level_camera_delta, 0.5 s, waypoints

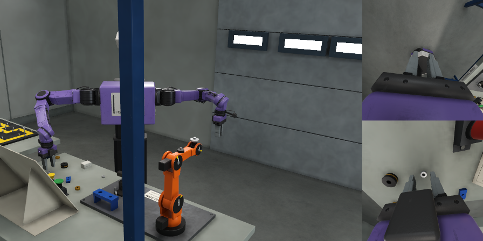R -737 878 1795, 1 100 0, -57 0 -82, 40. L 250 710 1953, -1 100 0, -49 -1 -87, 26. Base. Camera 925, 1 31 95, 100 -3 0

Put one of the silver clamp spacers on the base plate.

R499533497500499500500 L500500500 B500500500
